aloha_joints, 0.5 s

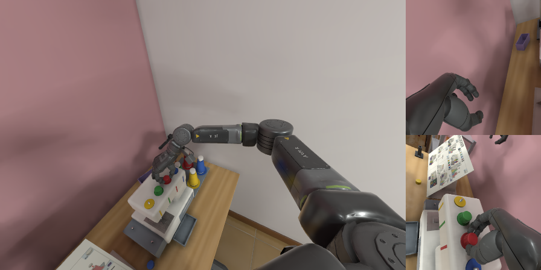R joints 78 27 -91 89 -76 54 137, 430 10 267, 0 0 -100, -12 99 0, 19, tips 12 30 124, 23 63 125, 6 64 125, -10 43 56, -22 42 51. L joints 85 124 -84 126 92 -53 3, 251 501 382, 0 0 -100, -100 0 0, 28, tips 16 -25 124, 24 -68 125, 7 -68 125, -10 -40 66, -21 -39 59. Torso joints 398. Base. Camera 70 -27 780, 72 -26 -64, -33 -94 0
[1.477, 2.168, -1.459, 2.200, 1.605, -0.920, 0.049, 0.29, 0.016, -0.025, 0.124, 0.024, -0.068, 0.125, 0.007, -0.068, 0.125, -0.010, -0.040, 0.066, -0.021, -0.039, 0.059, 1.366, 0.465, -1.583, 1.557, -1.323, 0.950, 2.391, 0.20, 0.012, 0.030, 0.124, 0.023, 0.063, 0.125, 0.006, 0.064, 0.125, -0.010, 0.043, 0.056, -0.022, 0.042, 0.051, 0.398, 0.000, 0.000, 0.000]

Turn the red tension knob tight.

[1.477, 2.168, -1.458, 2.202, 1.604, -0.920, 0.051, 0.29, 0.016, -0.025, 0.124, 0.024, -0.067, 0.125, 0.007, -0.068, 0.125, -0.010, -0.041, 0.066, -0.021, -0.039, 0.059, 1.353, 0.405, -1.536, 1.438, -1.208, 1.111, 2.104, 0.23, 0.012, 0.028, 0.124, 0.024, 0.065, 0.125, 0.006, 0.067, 0.125, -0.010, 0.043, 0.056, -0.021, 0.041, 0.051, 0.398, 0.000, 0.000, 0.000]
